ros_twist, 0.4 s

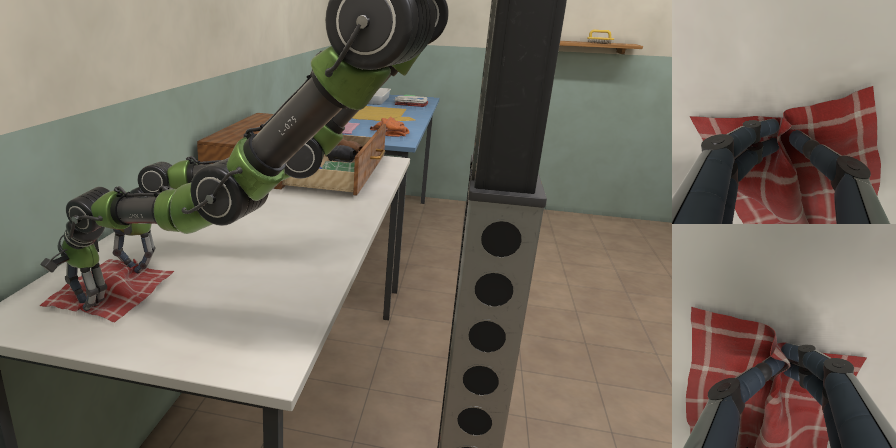R 711 -102 17, 1 0 -100, -95 -31 -1, 0, tips 0 -8 146, 12 6 147, -12 5 147. L 719 79 17, -1 1 -100, 94 -33 -2, 10, tips 0 15 145, 12 -14 146, -12 -12 146. Base. Camera -42 1012 642, 21 -91 -37, -97 -23 3

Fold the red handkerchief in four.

right_twist: {linear: {x: 0.000, y: 0.000, z: 0.000}, angular: {x: 0.00, y: 0.00, z: 0.00}}
right_gripper: {position: 0.000}
right_thumb: {thumb_x: 0.000, thumb_y: 0.000, thumb_z: 0.000}
right_index: {index_x: 0.000, index_y: 0.000, index_z: 0.000}
right_middle: {middle_x: 0.000, middle_y: 0.000, middle_z: 0.000}
left_twist: {linear: {x: -0.011, y: 0.000, z: 0.002}, angular: {x: 0.00, y: 0.00, z: 0.00}}
left_gripper: {position: 0.000}
left_thumb: {thumb_x: 0.000, thumb_y: -0.007, thumb_z: 0.002}
left_index: {index_x: 0.000, index_y: 0.011, index_z: 0.002}
left_middle: {middle_x: 0.000, middle_y: 0.011, middle_z: 0.002}
cmd_vel: {linear: {x: 0.000, y: 0.000}, angular: {z: 0.000}}
